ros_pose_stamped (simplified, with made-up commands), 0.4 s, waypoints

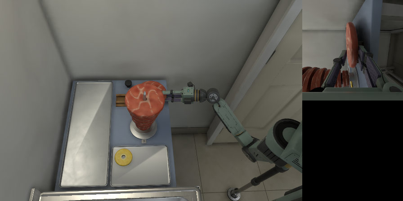R 769 -30 39, 81 55 -21, -17 -12 -98, 33. Base. Camera 388 591 1089, 33 -43 -84, -75 -66 4
pose: {position: {x: 0.7693, y: -0.0297, z: 0.0391}, orientation: {x: -0.686, y: 0.365, z: -0.296, w: 0.556}}
gripper: {position: 0.0325}
base: {forward: 0.0000, left: 0.0000, turn_left: 0.000}

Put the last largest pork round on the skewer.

pose: {position: {x: 0.7685, y: -0.0293, z: 0.0390}, orientation: {x: -0.686, y: 0.365, z: -0.296, w: 0.556}}
gripper: {position: 0.0145}
base: {forward: -0.0001, left: -0.0002, turn_left: 0.000}
